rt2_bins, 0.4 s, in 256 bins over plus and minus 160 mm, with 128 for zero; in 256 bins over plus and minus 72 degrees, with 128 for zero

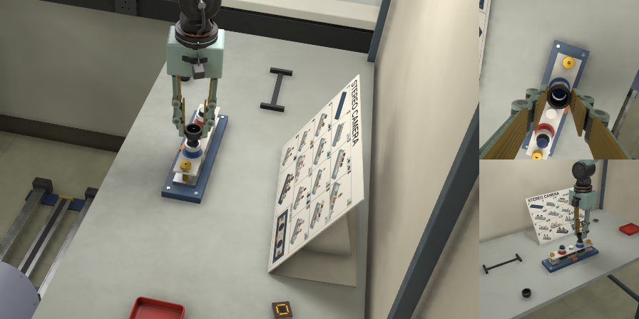R 642 251 952, 0 0 -100, -98 -18 0, 41. Base. Camera 889 -829 1851, -9 74 -67, 98 19 8

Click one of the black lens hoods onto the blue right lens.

0 128 129 120 128 128 128 209 128 128 128
